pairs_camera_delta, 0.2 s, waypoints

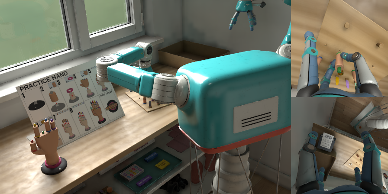R 497 -365 1660, 7 89 46, -93 22 -28, 126, tips 0 -73 123, 72 0 123, 0 72 123, -72 0 123. L 6 -45 1704, 6 89 45, -20 -44 88, 12, tips 0 12 123, 81 0 120, 0 -14 122, -83 0 119. Base. Camera 797, -7 -89 -46

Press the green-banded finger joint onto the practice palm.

R: position x=+0 y=+0 z=+0 | L: position x=+0 y=-7 z=-4 grip=-12 thumb thumb_x=+0 thumb_y=-8 thumb_z=-4 index index_x=+3 index_y=+0 index_z=-2 middle middle_x=+0 middle_y=+12 middle_z=-6 ring ring_x=+5 ring_y=+0 ring_z=+3 | base forward=+0 left=+0 turn_left=+0.0
